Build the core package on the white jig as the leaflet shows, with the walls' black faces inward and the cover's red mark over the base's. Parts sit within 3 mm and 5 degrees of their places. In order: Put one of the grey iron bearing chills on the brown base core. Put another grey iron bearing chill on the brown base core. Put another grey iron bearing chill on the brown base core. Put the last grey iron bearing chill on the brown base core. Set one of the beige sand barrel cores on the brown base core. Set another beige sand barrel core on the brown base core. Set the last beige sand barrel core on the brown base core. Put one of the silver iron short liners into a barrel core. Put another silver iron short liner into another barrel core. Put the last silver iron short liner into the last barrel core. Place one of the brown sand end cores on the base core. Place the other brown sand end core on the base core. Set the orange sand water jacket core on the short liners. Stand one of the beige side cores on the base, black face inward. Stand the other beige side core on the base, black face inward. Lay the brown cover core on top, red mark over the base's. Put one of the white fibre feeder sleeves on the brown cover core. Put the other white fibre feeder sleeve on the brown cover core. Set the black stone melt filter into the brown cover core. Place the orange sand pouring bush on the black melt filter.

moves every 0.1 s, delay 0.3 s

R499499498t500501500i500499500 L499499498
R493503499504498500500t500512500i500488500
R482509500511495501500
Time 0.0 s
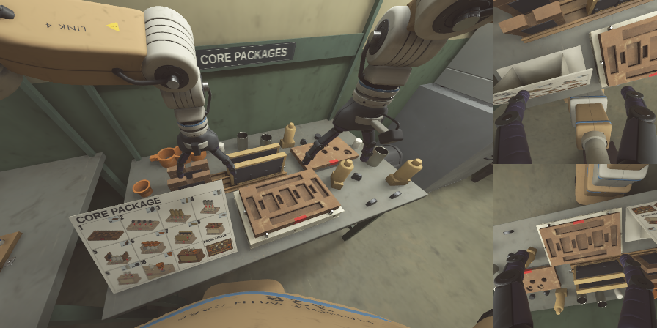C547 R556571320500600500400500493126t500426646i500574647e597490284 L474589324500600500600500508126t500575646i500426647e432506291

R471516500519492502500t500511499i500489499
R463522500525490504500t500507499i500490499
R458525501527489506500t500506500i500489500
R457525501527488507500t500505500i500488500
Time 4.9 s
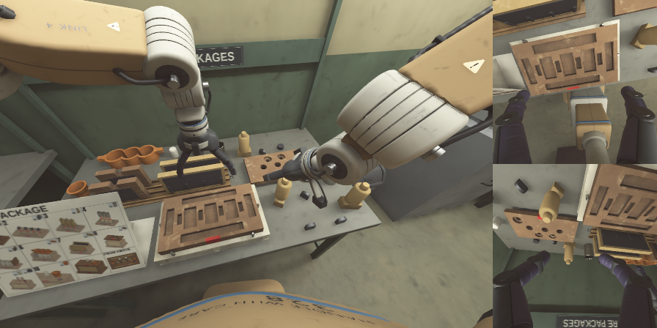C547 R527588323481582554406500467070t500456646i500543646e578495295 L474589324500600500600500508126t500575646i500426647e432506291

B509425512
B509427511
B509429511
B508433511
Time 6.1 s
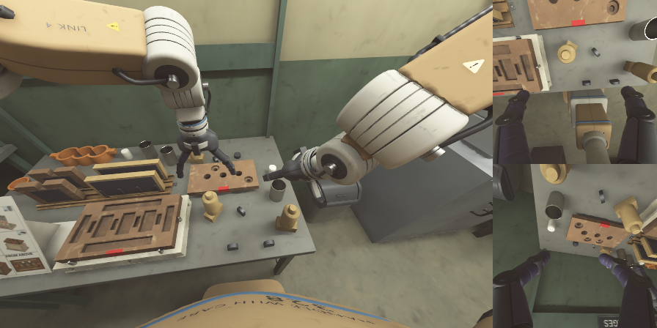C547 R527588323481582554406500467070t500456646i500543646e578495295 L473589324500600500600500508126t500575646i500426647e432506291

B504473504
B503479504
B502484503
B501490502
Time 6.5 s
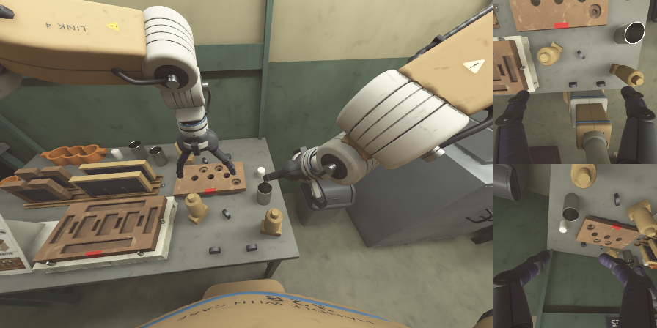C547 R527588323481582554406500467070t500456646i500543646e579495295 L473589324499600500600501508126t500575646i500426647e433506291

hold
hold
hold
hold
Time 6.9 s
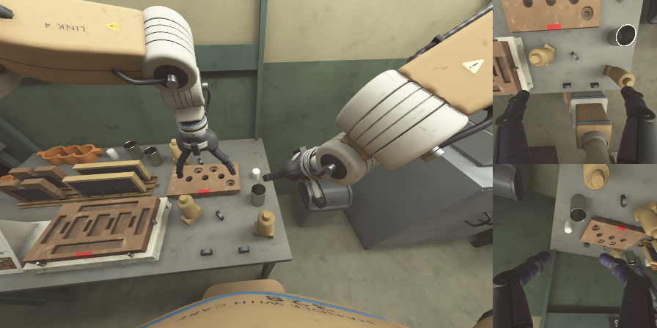C547 R527588323481582554406500467070t500456646i500543646e578495295 L473589324500600500600500508126t500575646i500426647e432506291

hold
L505511493498490500500t500495500i500506500e504506503
L509525486496479499500t500488500i500512500e504515507
L513536481494471498500t500488500i500512500
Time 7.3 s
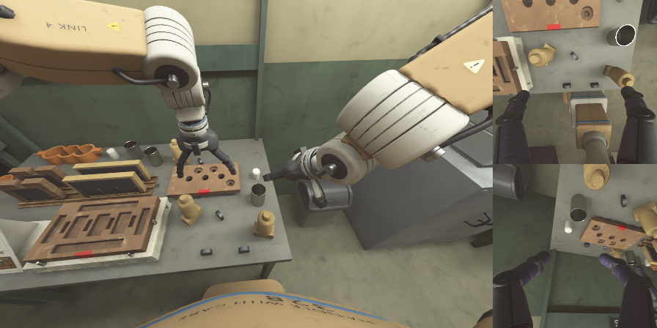C547 R527588323481582554406500467070t500456646i500543646e579495295 L474589324500600500600500508126t500575646i500426647e432506291

L515542479493467497500t500490500i500511500
L516545477493464496500t500493500i500511500
L517546476494463495500t500495500i500511500
L516545476495463494500t500495500i500511500
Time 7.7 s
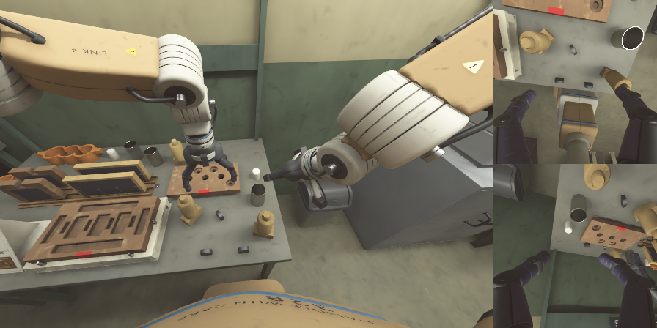C547 R527588323481582554406500467070t500456646i500543646e578495295 L477599320501600495594500533111t500564646i500437647e433511294

L515545476496464493500t500494500i500511500
L516545476497464493500t500493500i500511500
L516545476497463492500t500492500i500511500
L516545476498463492500t500492500i500512500
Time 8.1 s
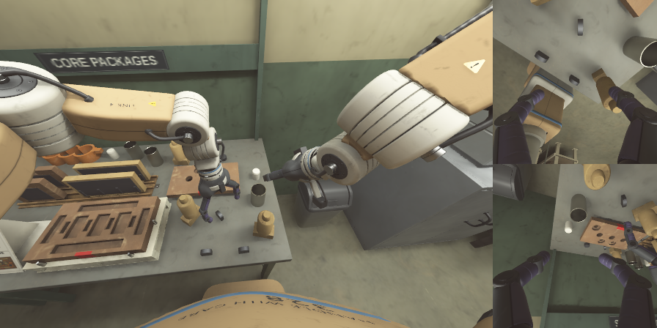C547 R527588323481582554406500467070t500456646i500543646e579495295 L484618310512599489565501576091t500556646i500449647e429530298

L515544476499464492500t500492500i500512500
L514538479500472494500t500492500i500512500
L511531483501480495500t500492500i500511500
L507518489501489497500t500489500i500506500
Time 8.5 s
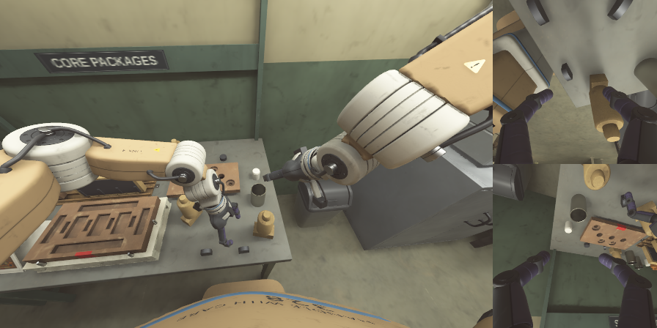C547 R527588323481582554406500467070t500456646i500543646e579495295 L492638301527596495518500598068t500547646i500462647e423551298

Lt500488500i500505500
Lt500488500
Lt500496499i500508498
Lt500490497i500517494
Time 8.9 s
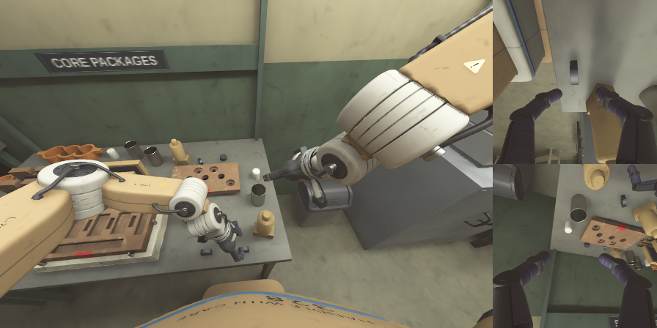C547 R527588323481582554406500467070t500456646i500543646e579495295 L497651295534594504487500599045t500537646i500475647e422565294

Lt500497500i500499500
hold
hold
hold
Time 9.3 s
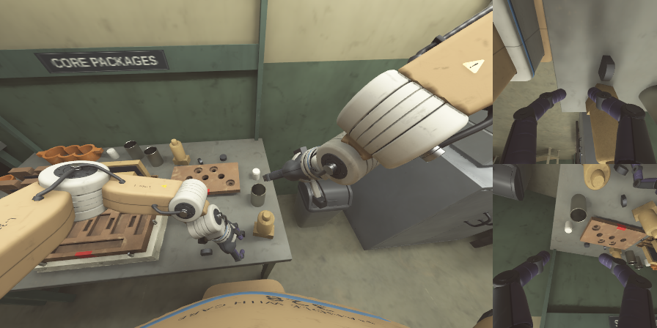C547 R527588323481582554406500467070t500456646i500543646e579495295 L497651294534594504487500599026t500526645i500483645e422565293

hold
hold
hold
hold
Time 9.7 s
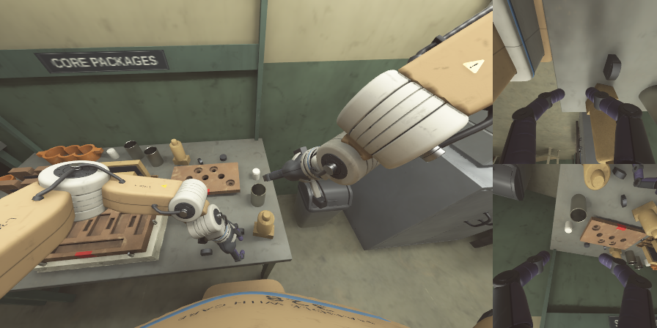C547 R527588323481582554406500467070t500456646i500543646e579495295 L497651295534594504487500599030t500524646i500477647e422565293

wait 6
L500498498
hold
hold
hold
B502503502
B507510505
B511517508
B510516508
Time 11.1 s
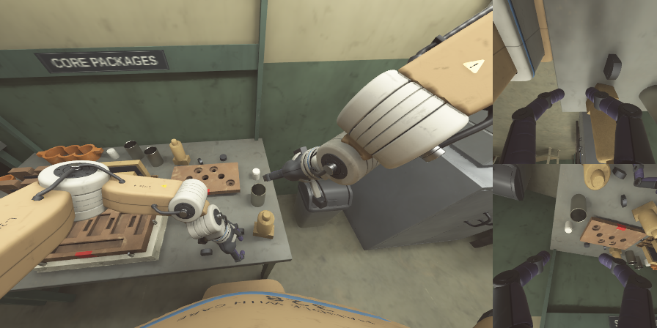C547 R527588323481582554406500467070t500456646i500543646e579495295 L497651294534594505487500599030t500524646i500477647e422565294

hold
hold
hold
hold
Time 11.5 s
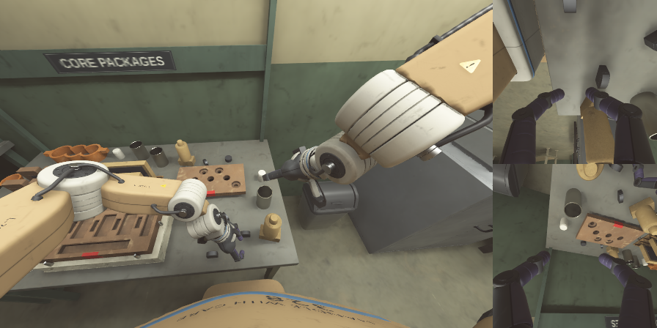C547 R527589323481582554406500467070t500456646i500543646e579495295 L497651294534594504487500599030t500524646i500477647e422565293

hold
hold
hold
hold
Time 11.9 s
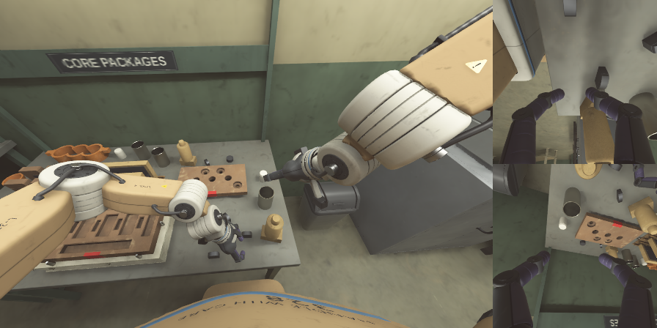C547 R527588323481582554406500467070t500456646i500543646e578495295 L497651294534594505487500599030t500524646i500477647e422565294

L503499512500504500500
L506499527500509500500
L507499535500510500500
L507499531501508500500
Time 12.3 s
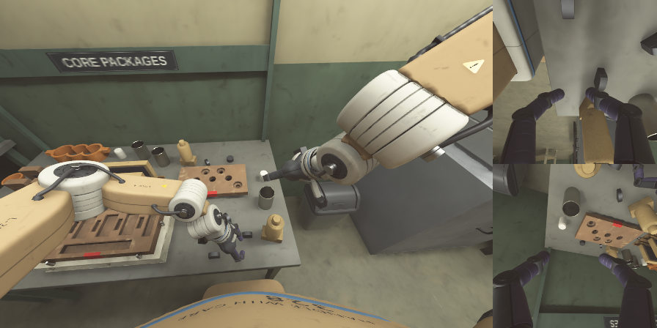C547 R527588323481582554406500467070t500456646i500543646e579495295 L497651294534594504487500599030t500524646i500477647e422565293

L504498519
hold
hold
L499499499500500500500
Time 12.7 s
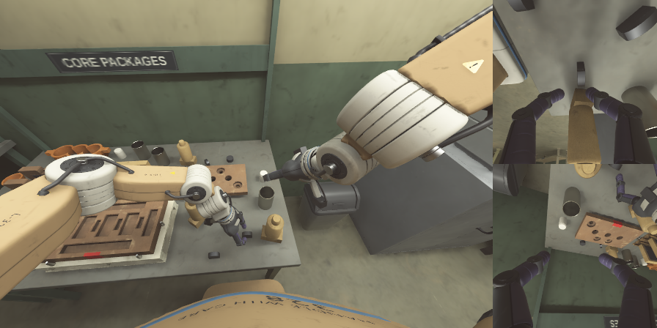C547 R527588323481582554406500467070t500456646i500543646e579495295 L499651305534594500498500600030t500524646i500477647e428562295

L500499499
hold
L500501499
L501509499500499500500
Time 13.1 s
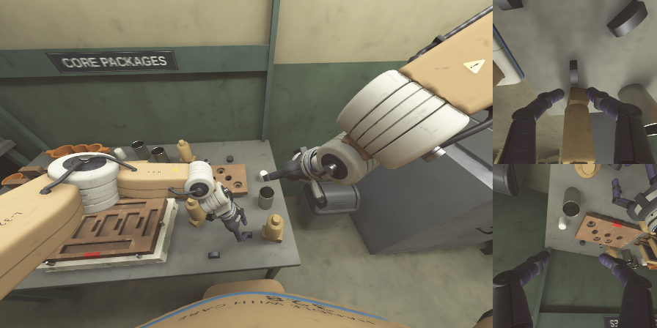C547 R527588323481582554406500467070t500456646i500543646e579495295 L500651309534594500500500600030t500523646i500477647e428562295

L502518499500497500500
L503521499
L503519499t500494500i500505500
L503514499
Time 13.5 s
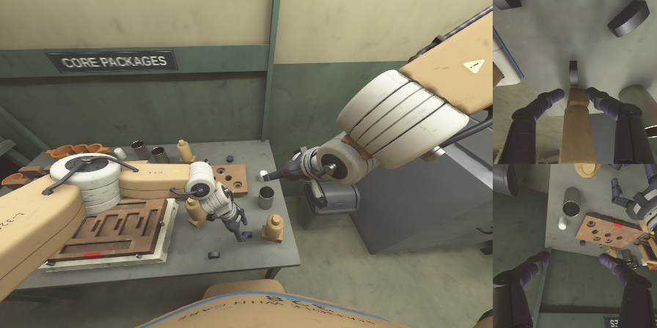C547 R527588323481582554406500467070t500456646i500543646e579495295 L500653309534594500500500600030t500523646i500477647e429563295

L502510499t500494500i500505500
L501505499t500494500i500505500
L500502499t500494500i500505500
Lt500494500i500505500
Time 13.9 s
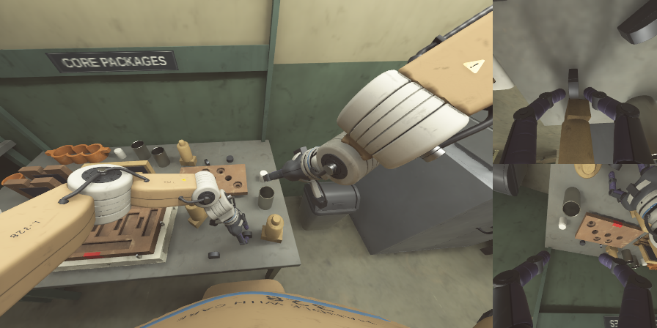C547 R527588323481582554406500467070t500456646i500543646e579495295 L501661309534594500497500600023t500519646i500480647e432568293

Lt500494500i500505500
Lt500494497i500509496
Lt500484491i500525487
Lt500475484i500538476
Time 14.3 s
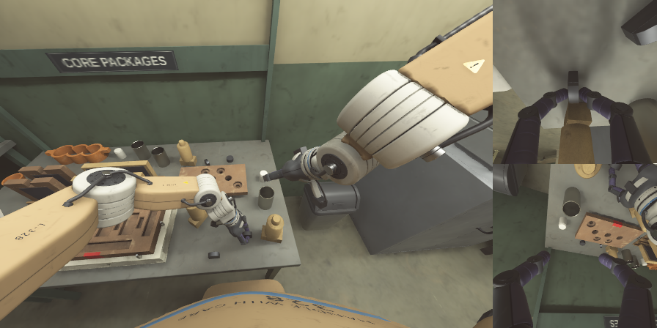C547 R527588323481582554406500467070t500456646i500543646e579495295 L502663309534594501497500600012t500513647i500485647e433569292

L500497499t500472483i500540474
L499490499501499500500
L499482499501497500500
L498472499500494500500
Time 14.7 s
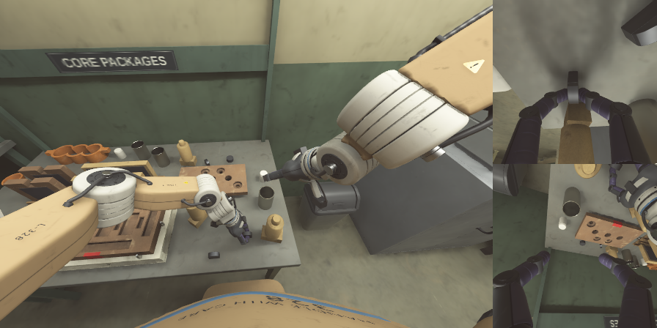C547 R527588323481582554406500467070t500456646i500543646e579495295 L502663309534594501497500600008t500510645i500486646e433569292

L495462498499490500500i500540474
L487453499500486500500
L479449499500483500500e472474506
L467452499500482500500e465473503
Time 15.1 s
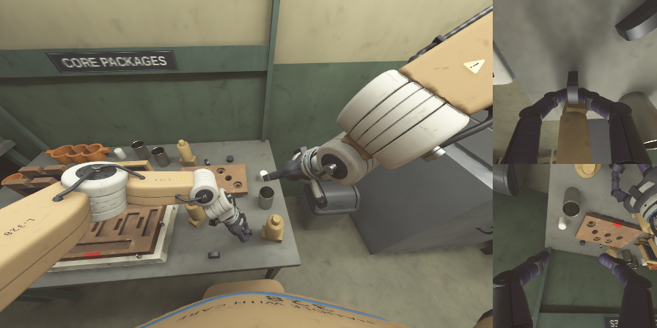C547 R527588323481582554406500467070t500456646i500543646e579495295 L501655309534594504491499600007t500510645i500486646e431566294

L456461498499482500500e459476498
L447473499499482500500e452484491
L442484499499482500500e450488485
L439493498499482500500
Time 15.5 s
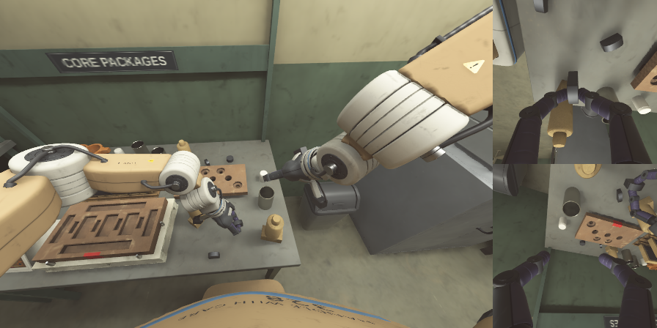C547 R527588323481582554406500467070t500456646i500543646e579495295 L491636309532594512467499595007t500510645i500486646e419556296

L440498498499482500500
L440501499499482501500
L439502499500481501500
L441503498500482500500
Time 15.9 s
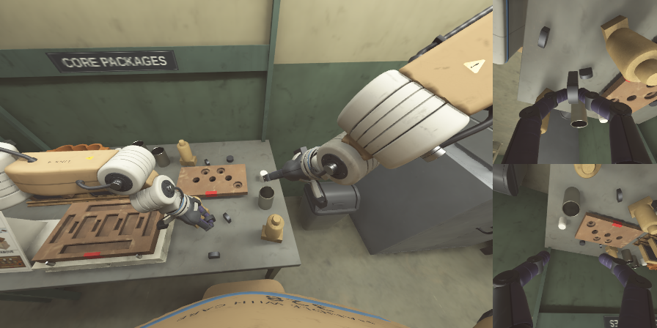C547 R527588323481582554406500467070t500456646i500543646e579495295 L467630309529594520444500583007t500510645i500486646e398551290

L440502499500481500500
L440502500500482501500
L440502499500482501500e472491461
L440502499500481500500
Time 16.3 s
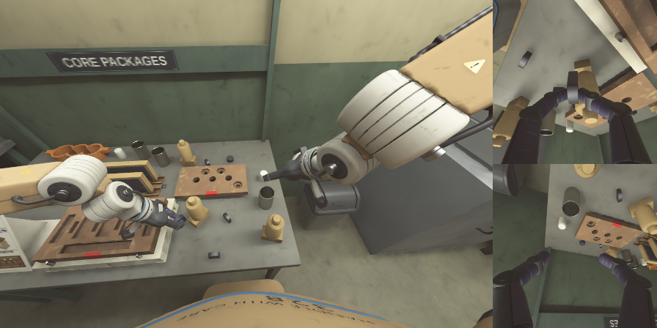C547 R527588323481582554406500467070t500456646i500543646e579495295 L442631309523594526424500565007t500510645i500486646e379551276

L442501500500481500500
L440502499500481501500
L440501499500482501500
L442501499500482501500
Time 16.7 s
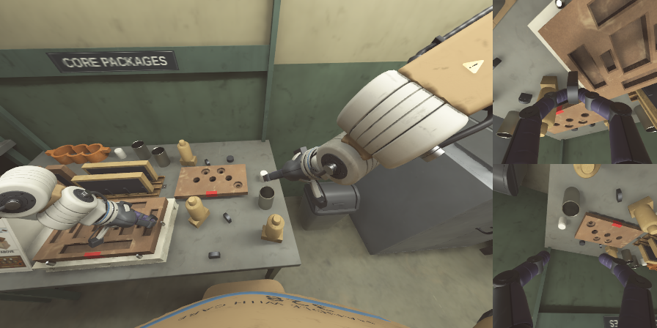C547 R527588323481582554406500467070t500456646i500543646e579495295 L416633310515594531409500542007t500510645i500486646e367548259

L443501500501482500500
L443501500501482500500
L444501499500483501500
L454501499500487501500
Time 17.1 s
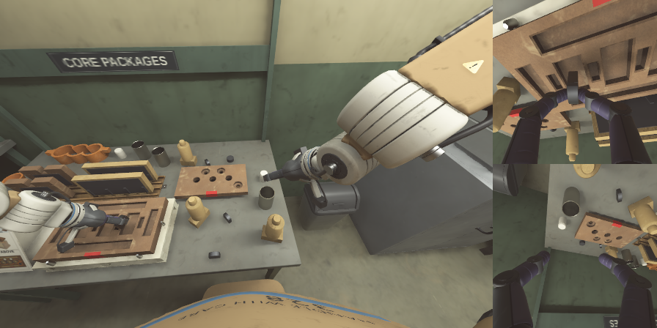C547 R527588323481582554406500467070t500456646i500543646e580495295 L394634310507594533402500520007t500510645i500486646e361546245

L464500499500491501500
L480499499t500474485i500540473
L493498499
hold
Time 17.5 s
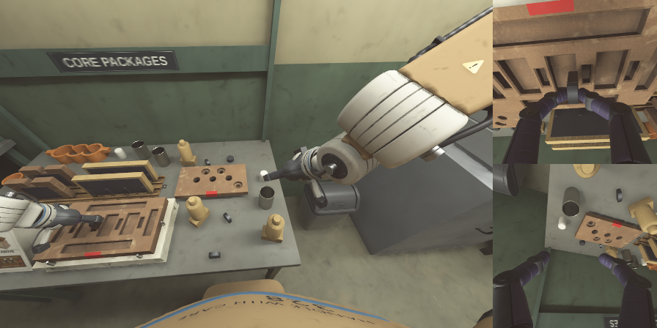C547 R527588323481582554406500467070t500456646i500543646e580495295 L369636311499594534400500496007t500510645i500486646e360545239

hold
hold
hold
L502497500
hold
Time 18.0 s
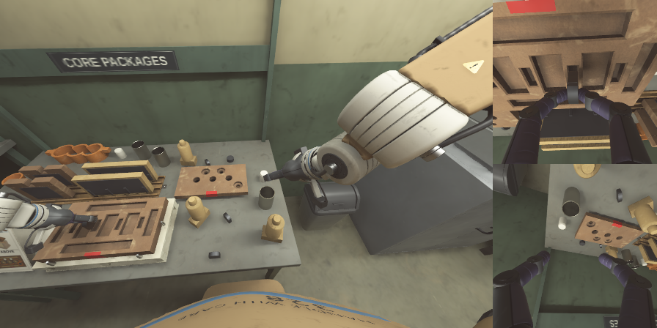C547 R527588323481582554406500467070t500456646i500543646e580495295 L365636311497594534400500494007t500510645i500486646e360545238

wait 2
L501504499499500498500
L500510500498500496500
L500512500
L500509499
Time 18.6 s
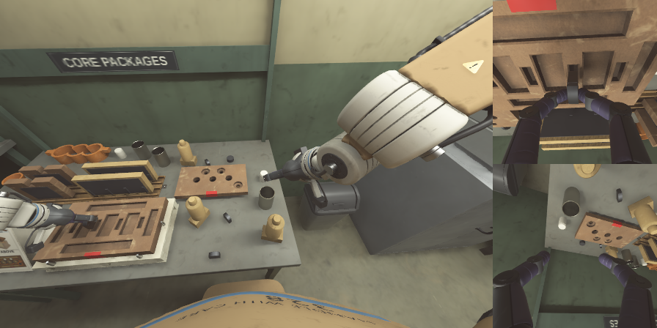C547 R527588323481582554406500467070t500456646i500543646e580495295 L365636311497594534400500494007t500510645i500486646e360545238

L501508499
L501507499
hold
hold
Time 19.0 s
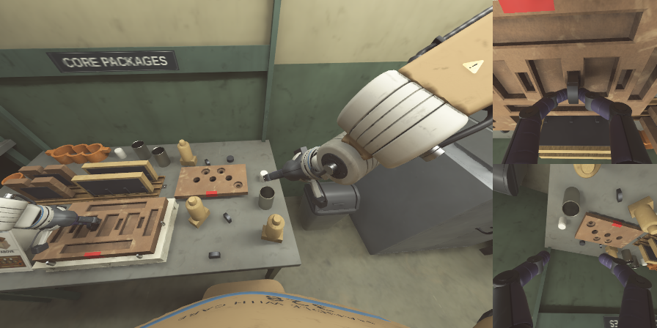C547 R527588323481582554406500467070t500456646i500543646e580495295 L365641311501595532400503494007t500510645i500486646e361547241

hold
L502499499t500486493i500523489
L502500499t500501500i500501500
Lt500502500i500498500
Lt500503500i500496500
Lt500507500i500494500
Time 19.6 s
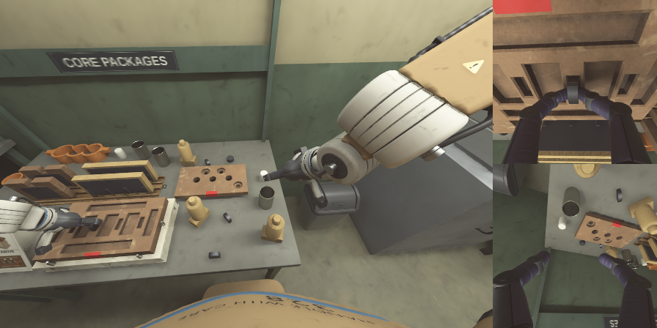C547 R527588323481582554406500467070t500456646i500543646e580495295 L365643311501595533400503493008t500510645i500486646e361547241

Lt500508500i500493500
hold
L501495499t500502500i500499500
L501483499500501500500
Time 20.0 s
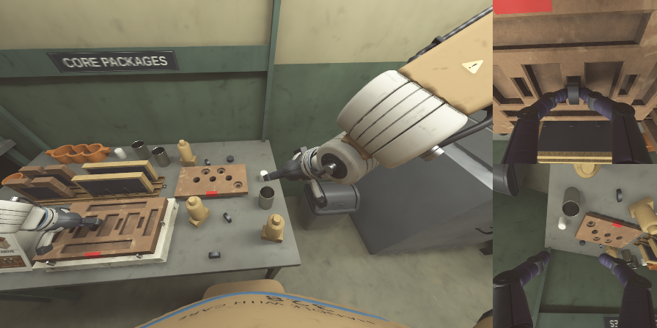C547 R527588323481582554406500467070t500456646i500543646e580495295 L365644311501595532400503494015t500515645i500484646e361548242

L503469500500504500500t500503500i500499500
L517462502498513500500
L535464504496524501500
L550473508496531501500e504492524
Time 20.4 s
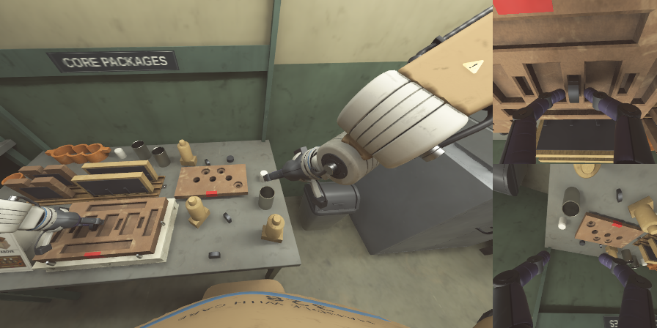C547 R527588323481582554406500467070t500456646i500543646e580495295 L365642311501595532400503494025t500521645i500479646e361547241

L558485509496533501500
L563490509496534502500
L564494508495533503500
L564495509496533503500
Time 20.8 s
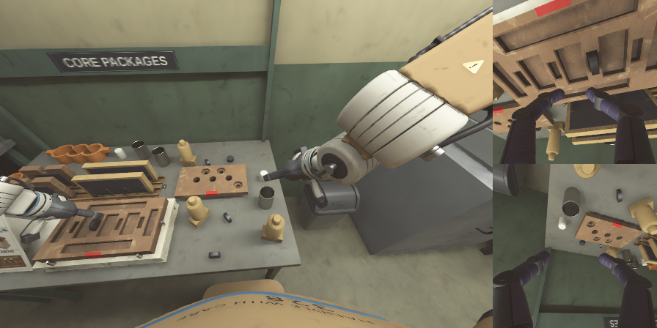C547 R527588323481582554406500467070t500456646i500543646e580496295 L375629313507595529401502517030t500524646i500478646e361543244

L563494509497532503500
L563494508497533503500
L565495508497534504500e541492551
L565495508498533504500e547488549
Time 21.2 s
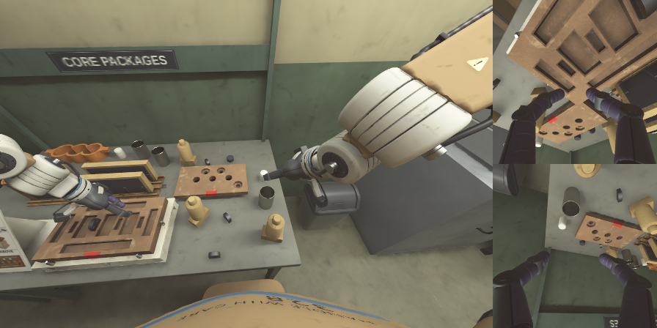C547 R527588323481582554406500467070t500456646i500543646e580495295 L404625316516597516425501566030t500524646i500478646e367542261

L564494508499532504500e552483546
L565495508500533504500e559482541
L563496508500532504500
L563500508501532504500
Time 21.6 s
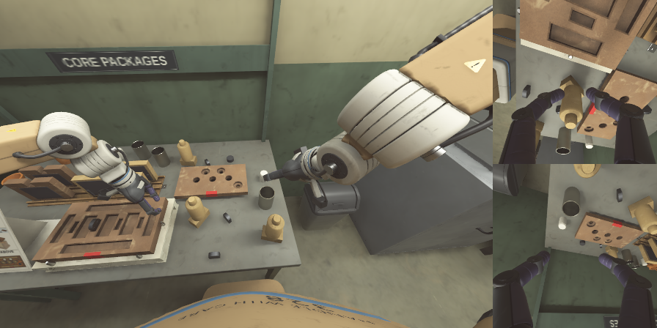C547 R527588323481582554406500467070t500456646i500543646e579495295 L430624320515599505463501593030t500524646i500478646e383540281

L563506508501533504500
L559518507502533504500
L552529505503532504500
L541541504504532503500
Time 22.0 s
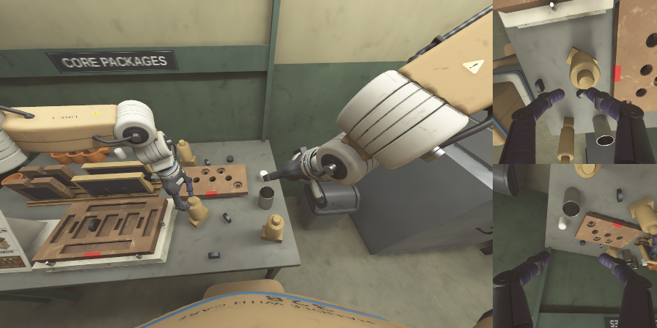C547 R527588323481582554406500467070t500456646i500543646e579495295 L456624323509600498509501600030t500524646i500478646e409534295

L527547502504530503500
L514545500503523502500
L506538500503516501500
L500521499502508500500
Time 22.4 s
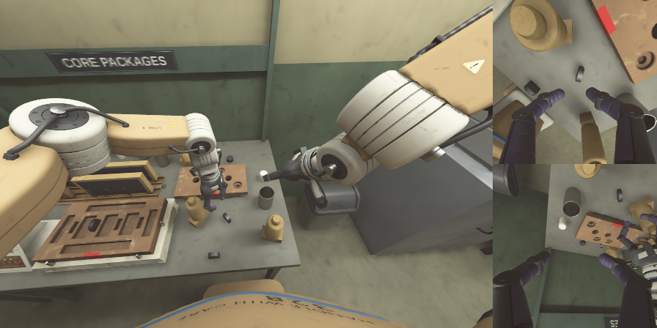C547 R527588323481582554406500467070t500456646i500543646e578495295 L477635326502600497554501584030t500524646i500478646e437541299

L498508499
L498500499
hold
hold
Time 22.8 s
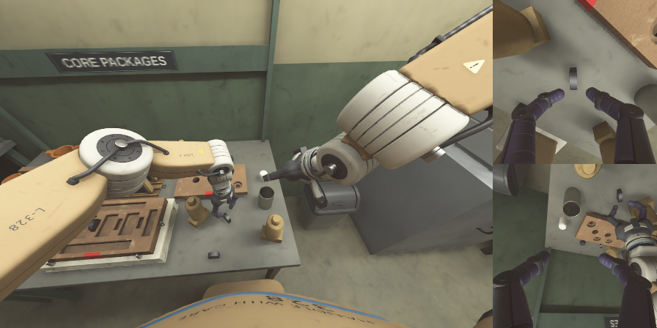C547 R527588323481582554406500467070t500456646i500543646e578495295 L482651326500600499574501568030t500524646i500478646e447550296

hold
L498499498
L497499498
L497499498
hold
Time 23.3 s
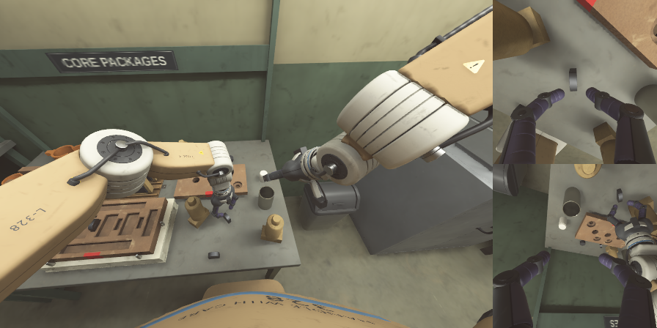C547 R527588323481582554406500467070t500456646i500543646e578495295 L481651327500600500574500568030t500524646i500478646e447551296

hold
L499500498
L499509498
L500518498
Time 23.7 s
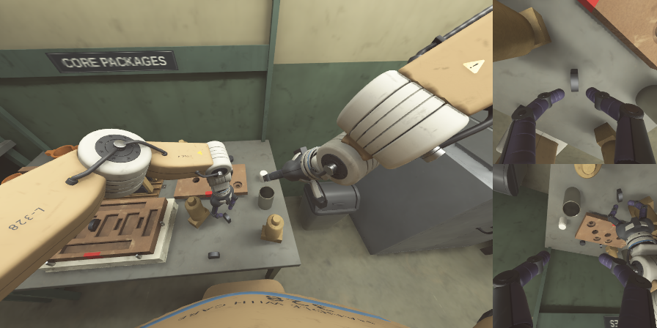C547 R527588323481582554406500467070t500456646i500543646e578495295 L481651326500600500574500568030t500524646i500478646e446551296

L500520498e509523492
L499518499t500496500i500504500
L499514498
L500510498
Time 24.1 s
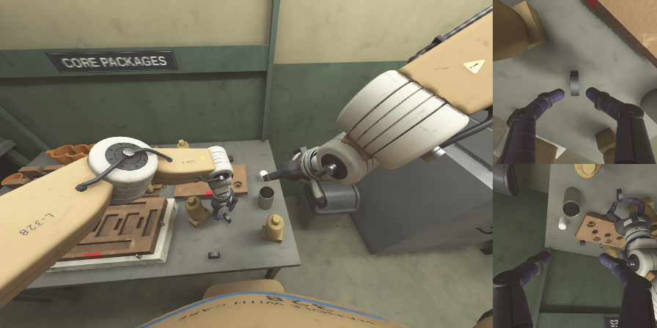C547 R527588323481582554406500467070t500456646i500543646e578495295 L481657326500600500574500568030t500524646i500478646e448554295

L499505499t500496500i500504500
L499502499i500504501
Lt500496500i500504500
Lt500496500i500505500
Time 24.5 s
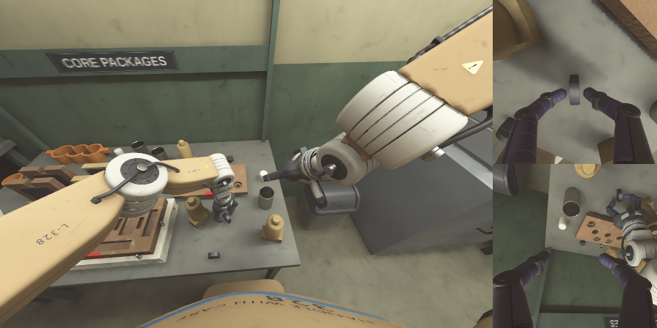C547 R527589323481582554406500467070t500456646i500543646e578495295 L481663326500600500574500568022t500520645i500481646e451561293

Li500505500
Lt500496501i500505500
Lt500501501i500501500
L499497498t500490496i500516493
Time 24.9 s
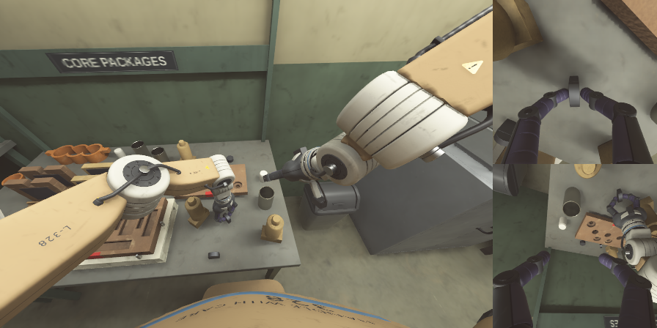C547 R527589323481582554406500467070t500456646i500543646e578495295 L481663326500600500574500568013t500515646i500486647e452561292

L499490498t500480489i500531482
L499481498500502500500t500472483i500540473
L497470498500504500500i500538474
L496462498500505500500t500473484i500539473
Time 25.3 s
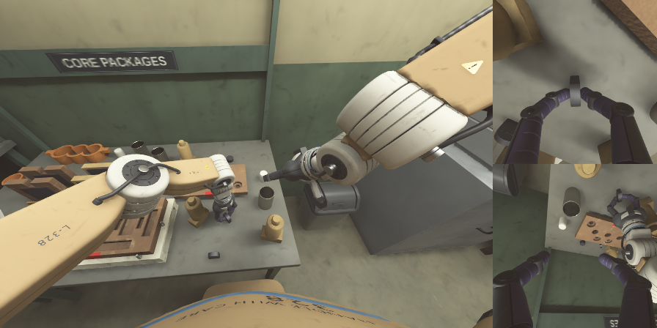C547 R527589323481582554406500467070t500456646i500543646e578495295 L481663326500600500574500568009t500514646i500488647e451561292

L492450498500507500500t500474485
L489443497500509500500
L481441495499510500500
L474445493499510500500
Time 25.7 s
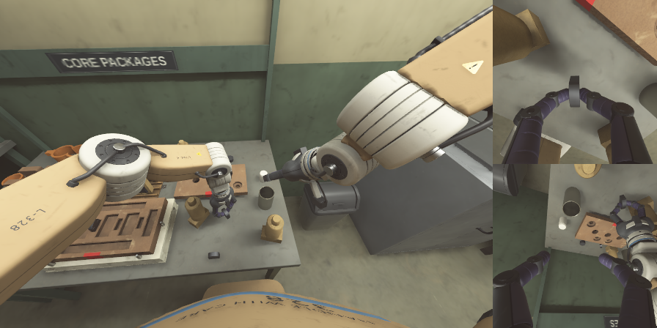C547 R527589323481582554406500467070t500456646i500543646e578495295 L480653326500600501577500564007t500512645i500488646e446553296

L464450493499511500500
L457459491499510500500
L448469490499510500500
L443479489499510500500
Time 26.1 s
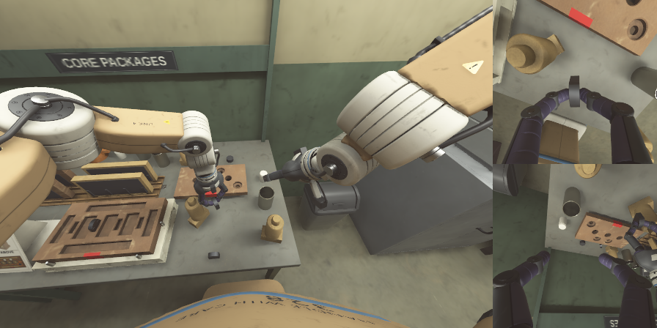C547 R527589323481582554406500467070t500456646i500543646e578495295 L472627325500600502586499551007t500512645i500488646e432535299

L439489488499510501500
L440497488499510501500
L439501488499510501500
L440503488499510500500
